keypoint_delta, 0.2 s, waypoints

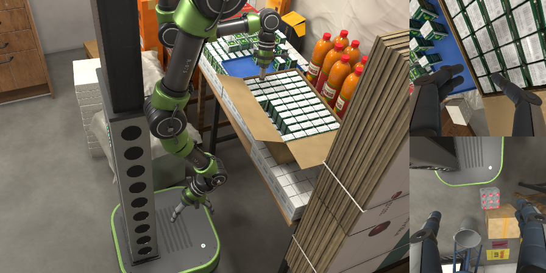R 20 1276 818, 0 100 0, 95 0 33, 126, tips 0 -75 146, 12 74 147, -12 74 147. L 280 964 1283, 11 93 34, -16 36 -92, 48, tips 0 33 145, 12 -32 147, -12 -32 146. Base. Camera 1976, 4 72 69, 100 -5 0

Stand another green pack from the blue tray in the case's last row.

R500500500i500500500m500500500 L488502561507501500544492494t500500500i500500500m500500500 B500500500
